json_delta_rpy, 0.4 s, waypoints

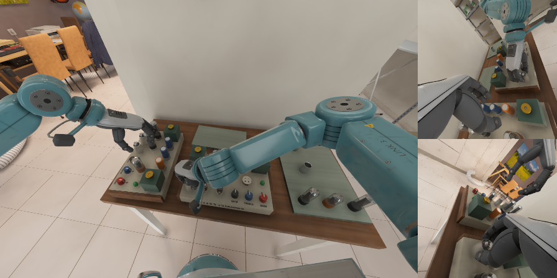R 377 36 94, 3 0 -100, 71 71 2, 25, tips 16 27 125, 21 67 126, 4 66 125. L 460 175 214, 0 1 -100, -43 90 0, 45, tips 15 -17 124, 21 -77 125, 4 -77 125. Base. Head -6 47. Camera 145 -9 551, 68 -7 -73, -11 -99 0

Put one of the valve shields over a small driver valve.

{"right": {"position": {"x": -0.3, "y": -2.1, "z": 25.5}, "rotation": {"roll": 0.0, "pitch": 0.1, "yaw": 0.1}, "grip": 0.29, "thumb": {"thumb_x": 0.0, "thumb_y": -3.0, "thumb_z": -0.1}, "index": {"index_x": -0.1, "index_y": 3.1, "index_z": -0.2}, "middle": {"middle_x": 0.0, "middle_y": 3.1, "middle_z": 0.0}}, "left": {"position": {"x": -0.1, "y": 0.1, "z": 0.5}, "grip": 0.47, "thumb": {"thumb_x": 0.1, "thumb_y": 0.2, "thumb_z": 0.0}}}
